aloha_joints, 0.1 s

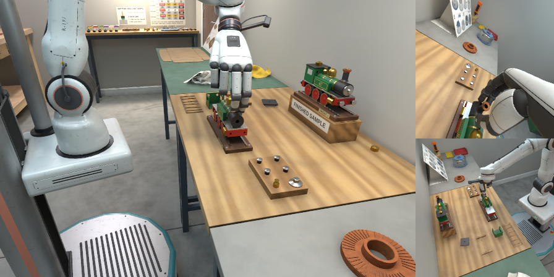R joints 12 4 107 -65 96 83, 477 -225 985, -1 1 -100, -40 -92 -1, 28, tips 21 42 176, 34 92 178, 9 91 178, -14 57 94, -31 56 84. Torso joints 422. Base. Camera 89 -829 1260, 39 79 -48, 90 -44 1
[0.211, 0.077, 1.872, -1.138, 1.668, 1.448, 0.21, 0.021, 0.042, 0.176, 0.034, 0.092, 0.178, 0.009, 0.091, 0.178, -0.014, 0.057, 0.094, -0.031, 0.056, 0.084, 0.422, 0.000, 0.000, 0.000]

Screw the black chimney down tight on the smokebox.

[0.231, -0.087, 2.053, -1.074, 1.311, 1.263, 0.21, 0.021, 0.041, 0.176, 0.034, 0.092, 0.178, 0.009, 0.092, 0.178, -0.014, 0.057, 0.093, -0.030, 0.056, 0.083, 0.422, 0.000, 0.000, 0.000]
